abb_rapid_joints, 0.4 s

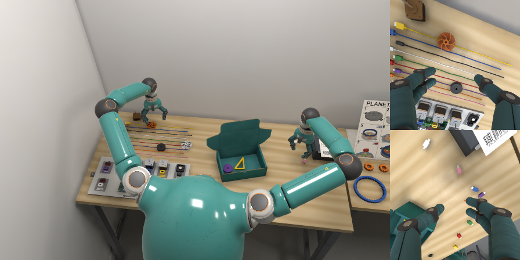R joints 118 87 -107 98 -71 79 -33, 471 -383 148, -1 -1 -100, -48 -88 1, 40, tips 0 -29 145, 12 28 147, -12 28 147. L joints 121 69 -121 78 -59 70 -48, 551 354 119, -1 0 -100, 37 -93 0, 72, tips 0 45 145, 12 -44 146, -12 -44 146. Torso joints 460. Base. Camera -544 -172 1406, 63 18 -76, 23 -97 -3
T_ROB_R: MoveAbsJ [118.1,87.3,-107.0,97.8,-70.9,78.7,-32.5], vmax, fine, tool0;
T_ROB_R: g_MoveTo 40.3;
T_ROB_R: Set_thumb [0.0,-29.1,145.4];
T_ROB_R: Set_index [11.5,28.3,146.7];
T_ROB_R: Set_middle [-11.5,28.4,146.7];
T_ROB_L: MoveAbsJ [121.3,68.8,-121.4,77.8,-58.6,69.9,-47.7], vmax, fine, tool0;
T_ROB_L: g_MoveTo 72.2;
T_ROB_L: Set_thumb [0.0,45.4,145.4];
T_ROB_L: Set_index [11.5,-44.0,146.4];
T_ROB_L: Set_middle [-11.5,-43.8,146.4];
Set_torso [459.9];
Set_base [0.0,0.0,0.0];

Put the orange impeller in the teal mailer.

T_ROB_R: MoveAbsJ [118.1,87.5,-107.0,97.9,-71.0,78.7,-32.5], vmax, fine, tool0;
T_ROB_R: g_MoveTo 40.2;
T_ROB_R: Set_thumb [0.0,-29.5,145.4];
T_ROB_R: Set_index [11.5,28.1,146.7];
T_ROB_R: Set_middle [-11.5,28.5,146.6];
T_ROB_L: MoveAbsJ [114.3,62.8,-119.2,56.3,-54.0,74.7,-52.3], vmax, fine, tool0;
T_ROB_L: g_MoveTo 72.5;
T_ROB_L: Set_thumb [0.0,45.2,145.3];
T_ROB_L: Set_index [11.5,-44.3,146.4];
T_ROB_L: Set_middle [-11.5,-44.2,146.4];
